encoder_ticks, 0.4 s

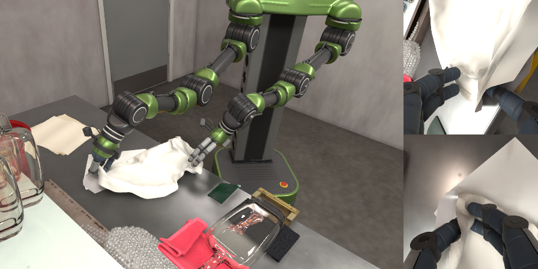R joints 39 64 44 -12 -66 163, 633 -762 798, -22 -31 -93, -87 50 4, 0, tips 0 -4 146, 12 5 148, -12 4 147. L joints -49 67 30 22 -81 11, 592 -463 795, 43 -71 -56, -69 15 -71, 26, tips 0 22 145, 12 -21 146, -12 -21 146. Torso joints 335. Camera 1350 -570 1403, -83 13 -55, 11 99 7
2491,2771,2549,1914,1297,3906,0,0,-4,146,12,5,148,-12,4,147,1488,2815,2386,2301,1126,2176,26,0,22,145,12,-21,146,-12,-21,146,335

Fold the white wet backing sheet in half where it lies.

2491,2771,2549,1913,1297,3906,0,0,13,137,12,-11,140,-12,-8,141,1485,2826,2362,2311,1143,2179,26,0,22,145,12,-21,146,-12,-22,147,335
